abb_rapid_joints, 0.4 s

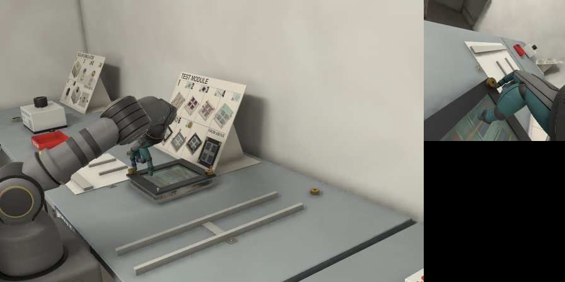R joints 15 63 67 79 -23 55 -66, 460 300 52, 0 0 -100, -26 97 0, 41, tips 13 5 104, 10 79 104, 6 36 62. Torso joints 526. Base. Camera -78 -994 565, 50 81 -30, 84 -54 -8
MoveAbsJ [15.0,63.0,66.8,79.3,-23.4,54.7,-65.8], vmax, fine, tool0;
g_MoveTo 40.6;
Set_thumb [12.7,4.7,104.4];
Set_index [10.2,79.4,104.5];
Set_middle [5.6,36.3,62.1];
Set_torso [525.7];
Set_base [0.0,0.0,0.0];

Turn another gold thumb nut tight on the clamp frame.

MoveAbsJ [20.5,60.2,68.3,87.6,-22.6,51.8,-65.8], vmax, fine, tool0;
g_MoveTo 35.5;
Set_thumb [12.7,4.8,104.4];
Set_index [12.9,69.4,105.4];
Set_middle [4.8,36.4,61.4];
Set_base [0.1,-0.1,0.0];
